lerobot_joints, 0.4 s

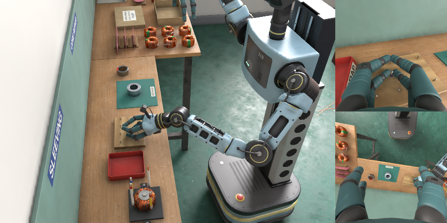R joints -24 147 68 81 -39 115 139, 372 -177 1192, 0 0 -100, 0 100 0, 112, tips 19 -66 131, 19 66 131, -19 66 131, -19 -66 131. L joints 44 26 -46 93 23 -45 117, 671 61 848, 82 -38 -42, -42 -91 0, 0, tips 19 5 131, 19 -8 131, -19 -8 131, -19 11 131. Torso joints 561. Base. Camera 792 1031 1817, -21 -71 -67, -96 29 -1
{"right_j1.pos": -24.2, "right_j2.pos": 146.6, "right_j3.pos": 67.8, "right_j4.pos": 81.4, "right_j5.pos": -38.8, "right_j6.pos": 114.7, "right_j7.pos": 138.7, "right_grip.pos": 100, "right_thumb_x.pos": 18.6, "right_thumb_y.pos": -65.9, "right_thumb_z.pos": 131.1, "right_index_x.pos": 18.6, "right_index_y.pos": 65.7, "right_index_z.pos": 131.2, "right_middle_x.pos": -18.6, "right_middle_y.pos": 65.7, "right_middle_z.pos": 131.2, "right_ring_x.pos": -18.6, "right_ring_y.pos": -65.7, "right_ring_z.pos": 131.2, "left_j1.pos": 43.5, "left_j2.pos": 25.8, "left_j3.pos": -46.4, "left_j4.pos": 92.7, "left_j5.pos": 22.8, "left_j6.pos": -45.3, "left_j7.pos": 116.9, "left_grip.pos": 0, "left_thumb_x.pos": 18.6, "left_thumb_y.pos": 5.1, "left_thumb_z.pos": 130.7, "left_index_x.pos": 18.6, "left_index_y.pos": -7.8, "left_index_z.pos": 130.8, "left_middle_x.pos": -18.6, "left_middle_y.pos": -8.2, "left_middle_z.pos": 131.4, "left_ring_x.pos": -18.6, "left_ring_y.pos": 10.6, "left_ring_z.pos": 131.5, "t1.pos": 560.6, "forward.pos": 0.0, "left.pos": 0.0, "turn_left.pos": 0.0}

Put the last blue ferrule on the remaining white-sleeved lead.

{"right_j1.pos": -24.2, "right_j2.pos": 146.6, "right_j3.pos": 67.8, "right_j4.pos": 81.4, "right_j5.pos": -38.8, "right_j6.pos": 114.7, "right_j7.pos": 138.7, "right_grip.pos": 100, "right_thumb_x.pos": 18.6, "right_thumb_y.pos": -65.8, "right_thumb_z.pos": 131.2, "right_index_x.pos": 18.6, "right_index_y.pos": 65.7, "right_index_z.pos": 131.2, "right_middle_x.pos": -18.6, "right_middle_y.pos": 65.7, "right_middle_z.pos": 131.2, "right_ring_x.pos": -18.6, "right_ring_y.pos": -65.7, "right_ring_z.pos": 131.2, "left_j1.pos": 45.6, "left_j2.pos": 27.7, "left_j3.pos": -44.1, "left_j4.pos": 96.1, "left_j5.pos": 25.7, "left_j6.pos": -49.4, "left_j7.pos": 116.7, "left_grip.pos": 0, "left_thumb_x.pos": 18.6, "left_thumb_y.pos": 2.6, "left_thumb_z.pos": 129.6, "left_index_x.pos": 18.6, "left_index_y.pos": -3.3, "left_index_z.pos": 129.5, "left_middle_x.pos": -18.6, "left_middle_y.pos": -1.0, "left_middle_z.pos": 128.9, "left_ring_x.pos": -18.6, "left_ring_y.pos": 4.3, "left_ring_z.pos": 129.3, "t1.pos": 560.6, "forward.pos": 0.0, "left.pos": 0.0, "turn_left.pos": 0.0}
